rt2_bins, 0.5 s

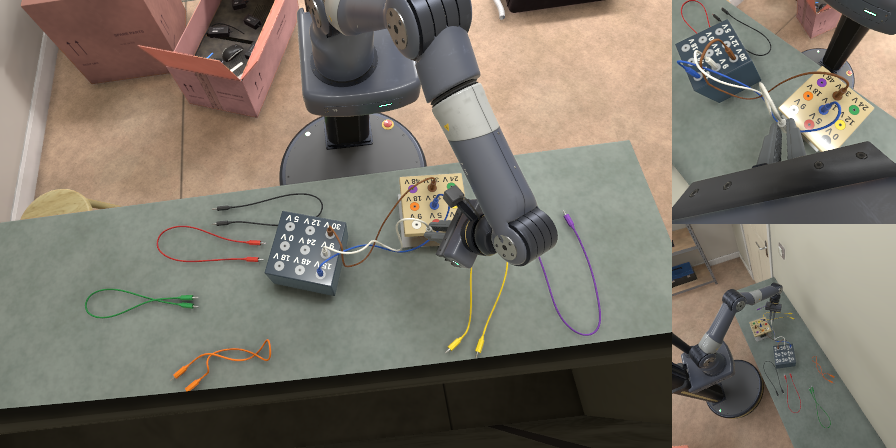R 537 131 171, -38 -40 -83, -83 55 12, 10. Base. Camera 811 -22 968, -36 -4 -93, 9 99 -8

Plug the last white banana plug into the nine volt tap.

0 100 121 111 75 142 132 255 128 128 128
